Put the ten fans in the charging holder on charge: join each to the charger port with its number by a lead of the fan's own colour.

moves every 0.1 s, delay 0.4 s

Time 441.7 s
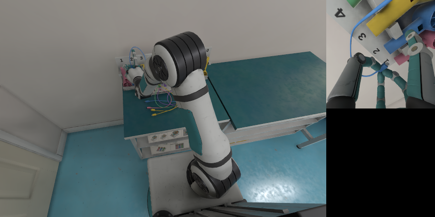C556 R453638423461509591408496461009t500488632i589471645m506511633r493511632l411471645e512550316 E490556

R498502519
R498500515
R499499511
R499499507
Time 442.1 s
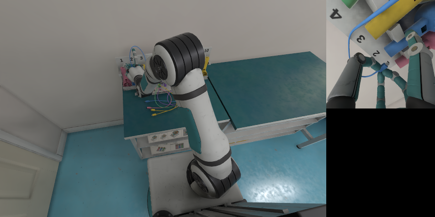C556 R453639427459508591409495459009t500488632i589471645m506511633r493511632l411471645e512552319 E490556

hold
R500498501
hold
hold
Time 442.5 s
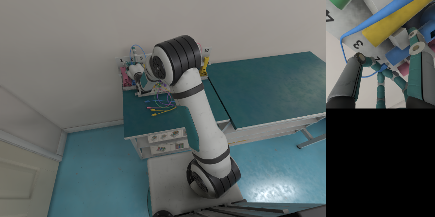C556 R452640433459509591409494459009t500488632i593469643m506511633r493511632l411471645e511555322 E490556

R500499500
R500501501
R500502501
R500501501
R500500501
R500501501
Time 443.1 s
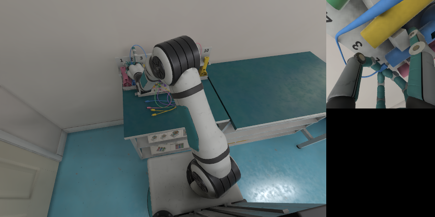C556 R452641434459509591409494460009t500488632i593469643m506511633r493511632l411471645e511555323 E490556

R501501500
R501501499
hold
hold
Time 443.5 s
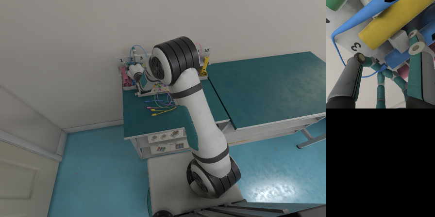C556 R451642434459508591409495460009t500488632i592469643m506511633r493511632l411471645e510556324 E490556

R501501498t500513490m494489490r507488490
R501503498
R501505498
R501505498
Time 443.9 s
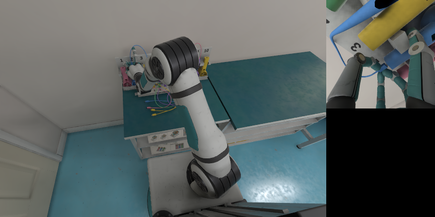C556 R451642435459508591409495459009t500488632i592469643m506511633r493511632l411471645e510556324 E490556

R500505498
R500505497
R501506497
hold
